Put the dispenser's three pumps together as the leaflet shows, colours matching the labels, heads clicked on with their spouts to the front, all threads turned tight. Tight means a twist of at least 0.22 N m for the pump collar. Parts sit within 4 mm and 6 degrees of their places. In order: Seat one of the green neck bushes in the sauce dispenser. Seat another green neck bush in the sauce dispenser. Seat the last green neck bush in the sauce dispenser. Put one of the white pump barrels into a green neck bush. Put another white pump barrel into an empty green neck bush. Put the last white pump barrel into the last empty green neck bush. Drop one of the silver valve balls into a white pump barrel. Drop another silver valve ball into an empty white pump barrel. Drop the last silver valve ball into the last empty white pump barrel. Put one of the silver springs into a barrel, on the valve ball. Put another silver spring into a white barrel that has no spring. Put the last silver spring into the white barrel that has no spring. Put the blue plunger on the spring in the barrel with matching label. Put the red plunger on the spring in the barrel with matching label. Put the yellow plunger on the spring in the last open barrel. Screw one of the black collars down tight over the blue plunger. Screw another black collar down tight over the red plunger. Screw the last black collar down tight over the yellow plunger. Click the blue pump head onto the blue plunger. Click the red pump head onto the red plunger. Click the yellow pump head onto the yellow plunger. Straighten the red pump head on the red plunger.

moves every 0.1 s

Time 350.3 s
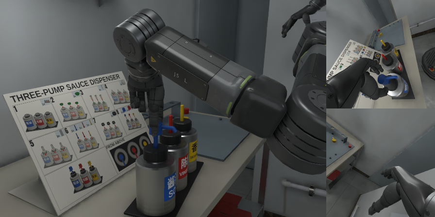C516 R656514611500600500418500557096t515488623i521606624m504606625r487607622l472604602e710478531 L495555408503600499499499400046t515484624i524423625m507423625r490460565l479461559e551536349

Lr500500501
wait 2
L501487501
L501476503
L502475510e489493504
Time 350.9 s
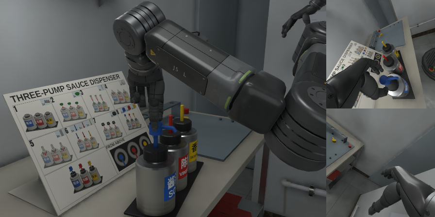C516 R656514611500600500418500557096t515488623i521606624m504606625r487607622l472604602e710478531 L495552408503600499499499400046t515484624i524423625m507423625r490460566l479461559e549534349

L504481519500499500500e488497506
L506490537500498500500
L508497553500497500500
L510504565500497500500
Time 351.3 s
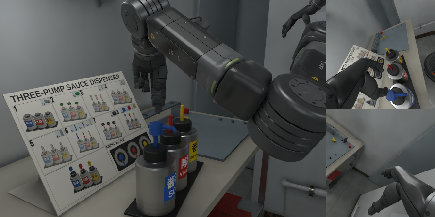C516 R656514611500600501418500557096t515488623i521606624m504606625r487607622l472604602e710478531 L497546422503600499502499400046t515484624i524423625m507423625r490460566l479461559e543532352

L511507569500496501500e473491517
L512509570500496501500e469489522
L512509570501496501500e467486526
L511509570501496500500e464483532
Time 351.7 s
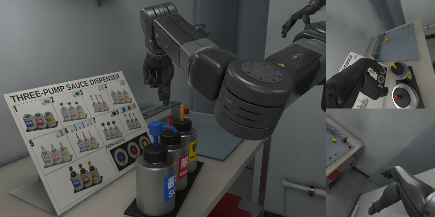C516 R656514611500600500418500557096t515488623i521606624m504606625r487607622l472604602e710478531 L502550449503600498507498400046t515484624i524423625m507423625r490460566l479461559e531527361

L511509570501496500500e463482539
L511510570501496501500
L512509570501496501500
L512510570501496501500
